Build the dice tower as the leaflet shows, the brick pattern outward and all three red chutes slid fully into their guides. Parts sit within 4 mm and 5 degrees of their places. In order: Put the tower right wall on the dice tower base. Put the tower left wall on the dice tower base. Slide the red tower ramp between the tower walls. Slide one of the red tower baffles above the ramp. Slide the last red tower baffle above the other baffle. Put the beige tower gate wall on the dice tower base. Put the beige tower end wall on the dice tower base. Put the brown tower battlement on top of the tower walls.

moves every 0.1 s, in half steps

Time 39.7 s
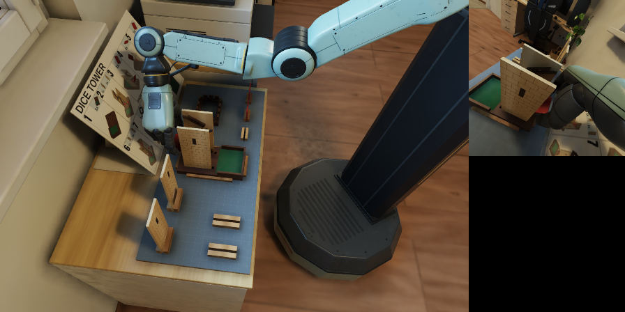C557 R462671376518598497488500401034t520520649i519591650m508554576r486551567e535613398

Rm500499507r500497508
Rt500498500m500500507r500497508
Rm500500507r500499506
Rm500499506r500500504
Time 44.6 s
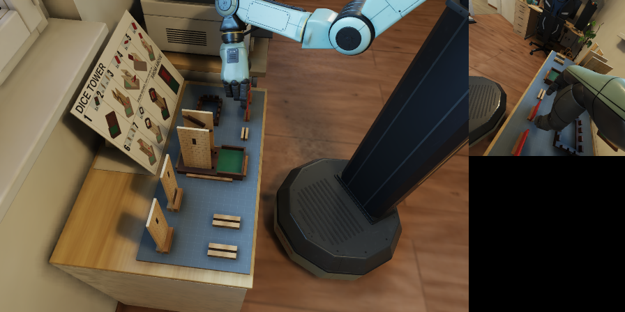C557 R511671421520598497488500401040t520516649i519596650m508552590r487548580e571604411

hold
hold
hold
R506520499t500502500i500498500
R510542499t500506500i500494500m500500498r500501498
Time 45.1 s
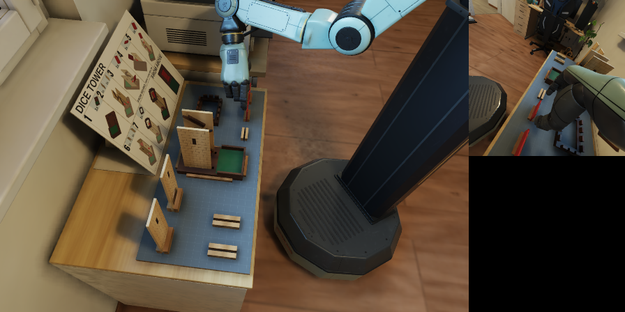C557 R511673421520598497488500401039t520516649i519596650m508552590r487548580e571604411

R510546499t500502500i500498500m499500500r500501500
R507536500t500499500i500501500m500500501
R506522499m500500501r500500501
R503508499
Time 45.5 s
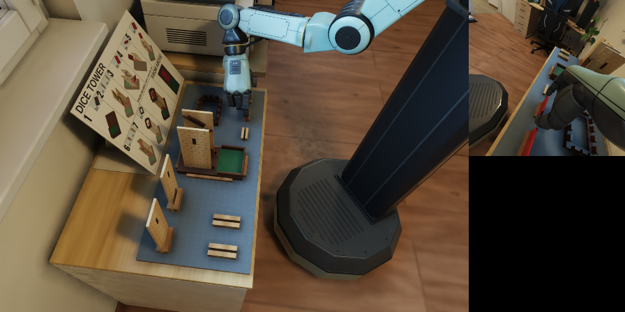C557 R513681421521598497488500401037t520517649i519594650m508552590r487549580e571604411

hold
R500500500t500502500i500498500
Rt500506500i500495500
Ri500495500
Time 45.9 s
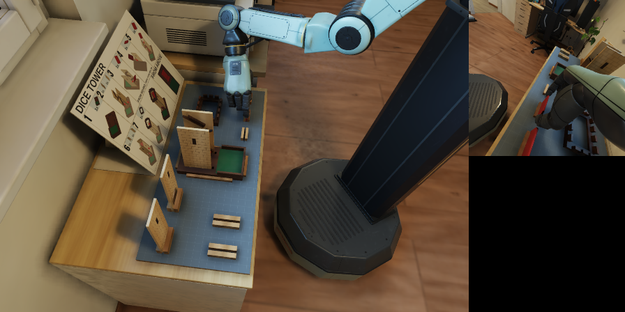C557 R513682421520598497488500401033t520520649i519592650m508552590r487549580e571604411

Rt500505500i500495500
Rt500504500i500495500
Rt500500499i500499500
Rt501506499i501494499m500500499r500500499
Rt501511498i501488498m500500496r500500496
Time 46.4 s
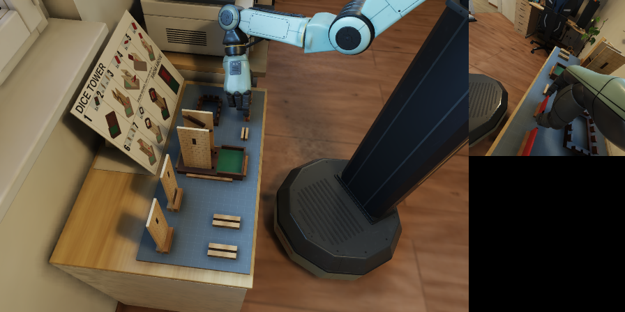C557 R513682421520598497488500401030t520522648i520589650m508552589r487549580e571604411

Rt501515498i502485497
Rm500500496r500500496
Rt501516497i502485497m500500496r500500497
Rm500500496r500500497
